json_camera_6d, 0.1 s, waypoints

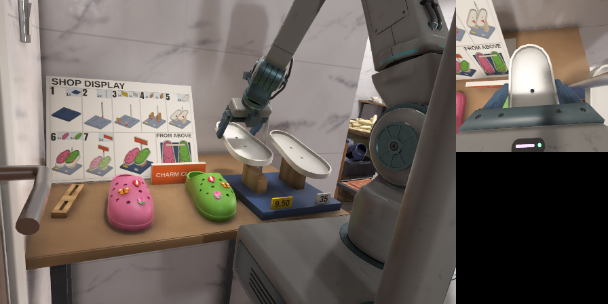R 24 -54 940, -33 60 73, 90 -3 43, 95. Camera 1159, 11 -96 -27
{"arm": {"position": [0.024, -0.054, 0.940], "rotation": [-0.280, -0.799, 0.531, 0.900, -0.027, 0.434], "gripper": 0.095}}

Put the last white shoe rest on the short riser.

{"arm": {"position": [0.058, -0.023, 0.924], "rotation": [-0.277, -0.814, 0.511, 0.897, -0.027, 0.442], "gripper": 0.085}}
